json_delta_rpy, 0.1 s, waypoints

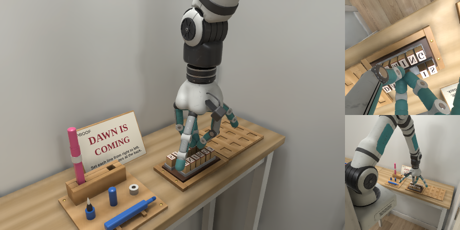R 555 57 86, 0 0 -100, 92 38 0, 2, tips 0 -8 147, 112 -36 129, 6 7 147, -7 6 147, -109 -36 131. Base. Camera 118 361 420, 78 -43 -45, -47 -88 1

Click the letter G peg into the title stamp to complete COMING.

{"arm": {"position": {"x": -12.2, "y": -16.9, "z": 70.3}, "rotation": {"roll": -0.1, "pitch": -0.1, "yaw": 6.1}, "grip": 0.00, "thumb": {"thumb_x": 0.0, "thumb_y": -0.2, "thumb_z": 0.1}, "index": {"index_x": -0.5, "index_y": 0.2, "index_z": 0.0}, "middle": {"middle_x": -1.6, "middle_y": -0.7, "middle_z": -0.7}, "ring": {"ring_x": 3.2, "ring_y": 0.4, "ring_z": -0.7}, "little": {"little_x": -1.6, "little_y": 0.2, "little_z": -0.5}}, "base": {"forward": 0.4, "left": 0.1, "turn_left": 0.0}}
